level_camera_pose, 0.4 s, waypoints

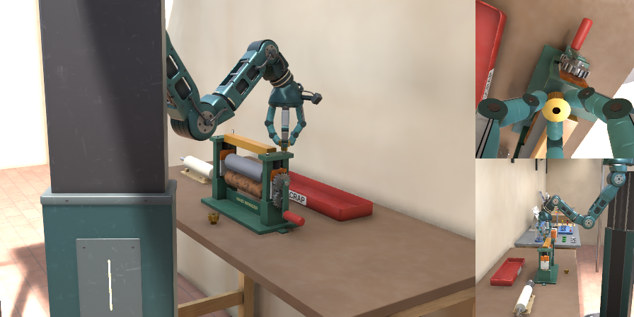R 129 332 1576, 0 100 0, -91 0 -42, 22, tips 0 -18 153, 18 10 153, -17 10 152. Base. Camera 574, 0 24 97, 100 -1 0
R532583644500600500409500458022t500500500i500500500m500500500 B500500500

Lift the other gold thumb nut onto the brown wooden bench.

R532579644500600500410500457008t500517492i478487487m519489489
